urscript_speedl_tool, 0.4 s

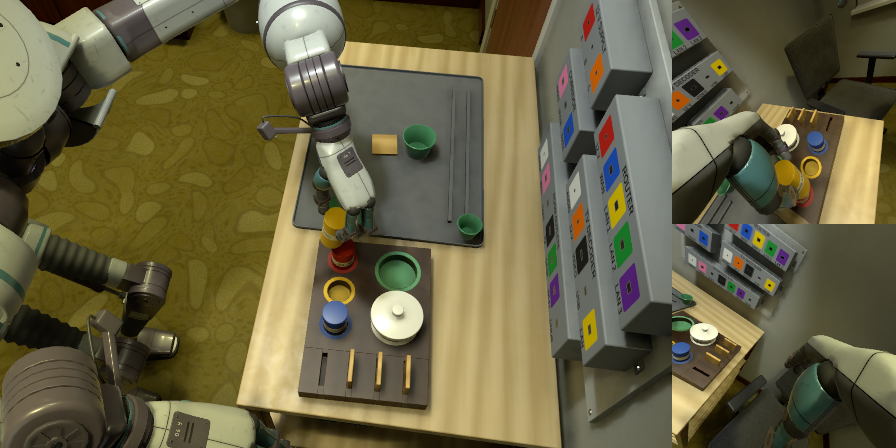R -135 739 146, 0 100 0, 99 0 -12, 119, tips 21 -14 152, 30 130 154, 6 130 155. L -3 859 562, -15 99 3, -67 -12 73, 39, tips 22 -25 153, 34 -83 154, 9 -86 154. Base. Camera 1060, 0 84 54, 100 1 0

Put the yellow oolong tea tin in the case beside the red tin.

speedl(in_tool([0.000, 0.000, 0.000, 0.00, 0.00, 0.00]), a=5) # right
rq_move(0) # right
set_thumb([0.000, 0.000, 0.000]) # right
set_index([0.000, 0.000, 0.000]) # right
set_middle([0.000, 0.000, 0.000]) # right
speedl(in_tool([0.053, -0.132, 0.122, -0.06, 0.10, -0.35]), a=5) # left
rq_move(205) # left
set_thumb([0.000, 0.000, 0.000]) # left
set_index([0.000, 0.000, 0.000]) # left
set_middle([0.000, 0.000, 0.000]) # left
set_base([0.000, 0.000, 0.000])
